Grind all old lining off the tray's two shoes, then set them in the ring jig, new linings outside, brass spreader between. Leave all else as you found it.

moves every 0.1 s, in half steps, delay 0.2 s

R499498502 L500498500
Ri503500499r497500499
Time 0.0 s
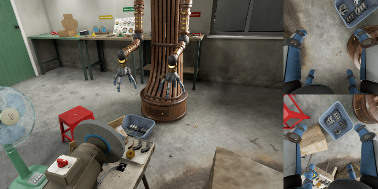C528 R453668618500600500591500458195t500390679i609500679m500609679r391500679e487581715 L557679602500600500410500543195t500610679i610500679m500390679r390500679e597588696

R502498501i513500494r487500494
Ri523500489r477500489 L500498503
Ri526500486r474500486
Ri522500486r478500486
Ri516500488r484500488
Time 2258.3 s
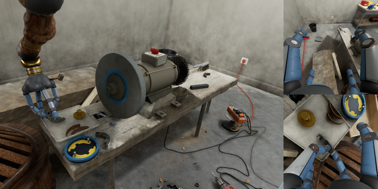C529 R406630425529591469427500432009t500486679i616500677m500515679r384500677e438506383 L339464558575550544566434463195t500610679i610500679m500390679r390500679e235497468

R489506514e481508492
R487506514e476508487
R487508512e480506490
R489508512e483504492
R491508514502500502500e488504489
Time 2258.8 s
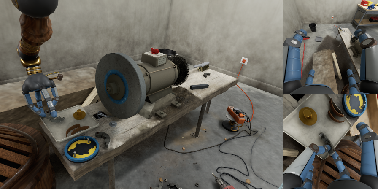C529 R403630428529590468426500433009t500485679i616500677m499515679r384500677e432508383 L339464559575550544566434463195t500610679i610500679m500390679r390500679e235497468

R493508515504500503500e495500487
R495508513509500508500e510494482
R498508510512500511500
R500508508516500513500
R500510508517500516500
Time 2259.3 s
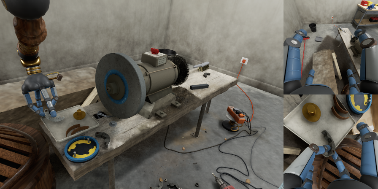C529 R401632431525593472426500433009t500485679i616500677m499515679r384500677e431508380 L339464559575550544566434463195t500610679i610500679m500390679r390500679e235496467

R503510505517500518500
R505510503517500516500m503486491
R506508501517500516500
R505508503517500518500
R508508502517500518500
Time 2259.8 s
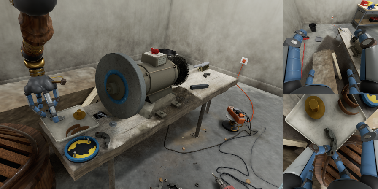C529 R401634433512598487426500433009t500485679i616500677m500514678r384500677e440504373 L339464559575550544566434463195t500610679i610500679m500390679r390500679e235497467

R506508499517500516500
hold
Rt500508495m501487493
R500502502
hold
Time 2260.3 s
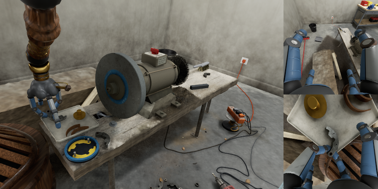C529 R402636433500600499426500433009t500485679i615500677m501514678r384500677e445500367 L339464558575550544566434463195t500610679i610500679m500390679r390500679e235497467

R502502500500502500500
R505500495502508500500
R510498492502516502500
R510498490500528502500m499487493
R508500491500538500500
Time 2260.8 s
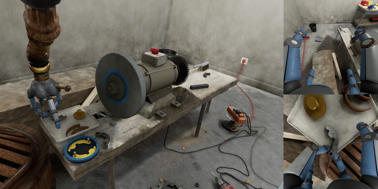C529 R403635432500600500423500436009t500485679i615500677m502514678r384500677e446499365 L339464559575550544566434463195t500610679i610500679m500390679r390500679e235497467

R506502493500544500500
R508502491500544500500
R510502492500544500500
R513502495498544500500
R519502498498544500500
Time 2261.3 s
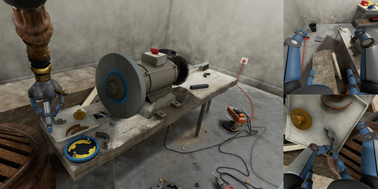C529 R406635430499600501405500468009t500485679i615500677m501514678r384500677e439500356 L339464559575550544566434463195t500610679i610500679m500390679r390500679e235497467

R524502501500544498500
R526502503500544498500
R526502503500544500500
R526502501500544500500
R526502501500544500500
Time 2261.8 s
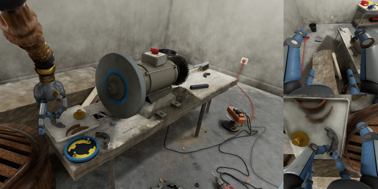C529 R412635429500600500401500510009t500485679i615500677m501514678r384500677e431501351 L339464559575550544566434463195t500610679i610500679m500390679r390500679e235496467

R526502503500544500500e480502486
R526502503500544500500
R526502501500544498500
R526502501500544498500
R526502501500544500500
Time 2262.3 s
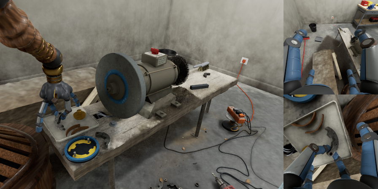C529 R419635429500600501414499551009t500485679i615500677m500514678r384500677e424502347 L339464559575550544566434463195t500610679i610500679m500390679r390500679e235497468

R526504503498542500500
R522506502498534500500t500509495m499488493
R516510501500526498500
R508514502500514498500
R502516502500504500500
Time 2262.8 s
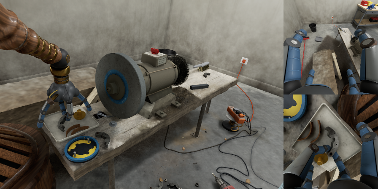C529 R426636429500600500438500579009t500485679i615500677m500514678r384500677e416504348 L339464559575550544566434463195t500610679i610500679m500390679r390500679e235497468

R498516502t500507496m500489494
R498516500t500505498m500493497
Rt500504499i504500498m500495498r496500498
Rt500504498i507500497r493500497
Ri508500496m500494497r492500496
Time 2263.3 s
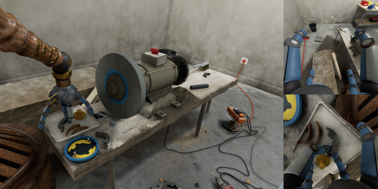C529 R426640429500600500442500581010t500485679i616500677m500515679r384500677e416505350 L339464559575550544566434463195t500610679i610500679m500390679r390500679e235497468

R500502502i506500497
Rt500503498m500495497
Rt500501499i499500501m500498499r501500501
Rt500499500i497500502m500501500r503500502
Rt500499500m500502500
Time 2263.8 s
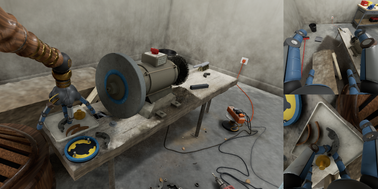C529 R426640430500600500442500581011t500484679i624500673m500515679r376500673e416505350 L339464559575550544566434463195t500610679i610500679m500390679r390500679e235497468

Rt500498500m500502500
Rt500498500m500502500
Rt500495500i504500498m500505500r496500498
Rt500493500i514500491m500507500r487500492
Ri516500490r481500487
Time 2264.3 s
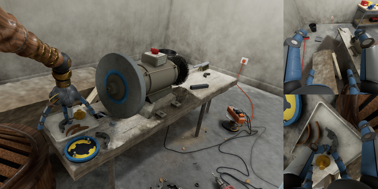C529 R426640430500600500442500581016t500482679i621500675m500518679r379500675e416505350 L339464559575550544566434463195t500610679i610500679m500390679r390500679e235497468

Rt500497500i516500489r483500488
Ri513500490r488500490
Ri509500493r492500494
Ri506500495r495500496
hold
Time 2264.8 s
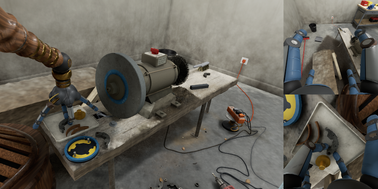C529 R426640430500600500442500581029t500476679i643500660m500524679r358500660e416505350 L339464559575550544566434463195t500610679i610500679m500390679r390500679e235497468

Rr499500499
Ri502500498
hold
Rr497500497
hold
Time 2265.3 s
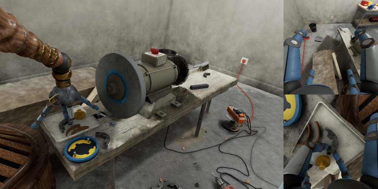C529 R426640430500600500442500581029t500476679i644500660m500525679r356500660e416505350 L339464559575550544566434463195t500610679i610500679m500390679r390500679e235497468

R500498502
R500478502
R500458498500504500500
R510452490500516500500
R520454484500530500500
R532458472498546502500
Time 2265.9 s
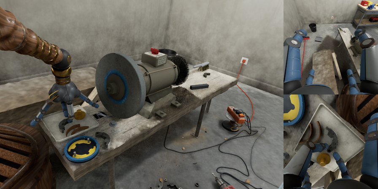C529 R427633429500600501444500583029t500476679i644500660m500525679r356500660e416503345 L339464559575550544566434463195t500610679i610500679m500390679r390500679e235497468

R539462467498558502500
R545468462500564500500
R547472461500564500500
R556478458500562500500e466492479
R562488458498562500500
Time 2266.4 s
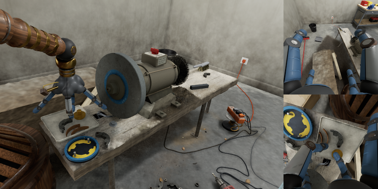C529 R437622420500600500490500599029t500476679i644500660m500525679r356500660e406500336 L339464559575550544566434463195t500610679i610500679m500390679r390500679e235497468

R570498455498562500500
R575504454500562500500
R577506453500562500500
R576508456498558500500
R573520472499546506500
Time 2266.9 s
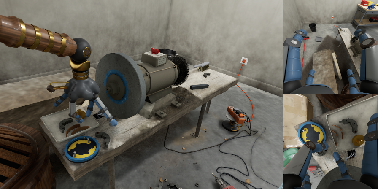C529 R455620408499600501547500588029t500476679i644500660m500525679r356500660e397501338 L339464559575550544566434463195t500610679i610500679m500390679r390500679e235497468

R569532492500534512500
R558540506501520516500
R546540514500508518500
R523528515502502513500
R504512511
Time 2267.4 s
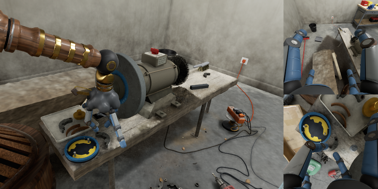C529 R473627403488599503574507567029t500476679i644500660m500525679r356500660e403510359 L339464559575550544566434463195t500610679i610500679m500390679r390500679e235497468

hold
hold
hold
hold
hold
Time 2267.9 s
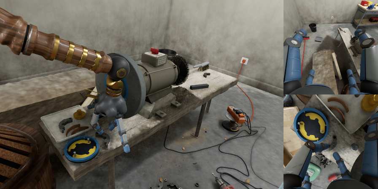C529 R475630404484599503574509567029t500476679i644500660m500525679r356500660e404510362 L339464558575550544566434463195t500610679i610500679m500390679r390500679e235497468

hold
hold
R501518504
R503536505498502500500
R503536505e514506531
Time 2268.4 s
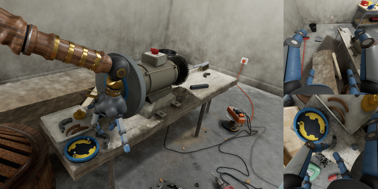C529 R475631405484599503574509567029t500476679i644500660m500525679r356500660e404511364 L339464558575550544566434463195t500610679i610500679m500390679r390500679e235497468

R500528502
R500524502
R498522502
hold
R498504502
